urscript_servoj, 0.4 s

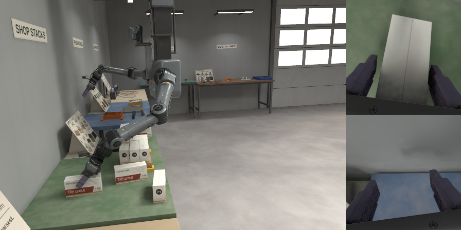R joints 77 76 -63 74 -65 -4 -97, 600 -611 367, 62 1 -79, 2 -100 0, 80. L joints 28 55 -33 58 -36 -6 -123, 609 568 66, 65 -5 -76, -7 -100 0, 80. Torso joints 450. Base. Camera 475 1922 688, -26 -94 -22, -96 28 -4
servoj([1.3437, 1.3267, -1.0974, 1.2862, -1.1342, -0.0655, -1.6934]) # right
rq_move(37) # right
servoj([0.4912, 0.9565, -0.5761, 1.0065, -0.6203, -0.1098, -2.1396]) # left
rq_move(37) # left
set_torso([0.450])
set_base([0.000, 0.000, 0.0000])

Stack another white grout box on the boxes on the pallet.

servoj([0.4916, 0.9569, -0.5758, 1.0071, -0.6208, -0.1107, -2.1387]) # left
rq_move(121) # left
